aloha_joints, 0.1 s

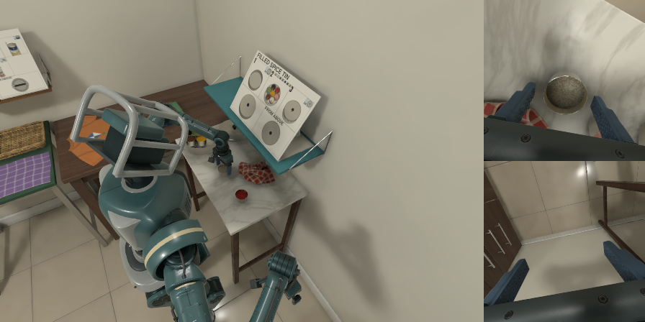R joints 89 102 -87 135 86 -83 33, 302 -388 204, 17 0 -99, 0 100 0, 110. L joints 71 58 -93 106 75 -75 61, 419 268 49, 0 -1 -100, -19 98 -1, 82. Torso joints 427. Base. Camera 46 -544 1084, 34 58 -74, 86 -51 1
[1.239, 1.005, -1.623, 1.849, 1.309, -1.302, 1.070, 0.74, 1.556, 1.779, -1.527, 2.359, 1.504, -1.445, 0.581, 1.00, 0.427, 0.000, 0.000, 0.000]

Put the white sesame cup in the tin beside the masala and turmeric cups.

[1.229, 1.001, -1.625, 1.841, 1.302, -1.293, 1.069, 0.52, 1.556, 1.779, -1.527, 2.359, 1.504, -1.445, 0.581, 1.00, 0.427, 0.000, 0.000, 0.000]
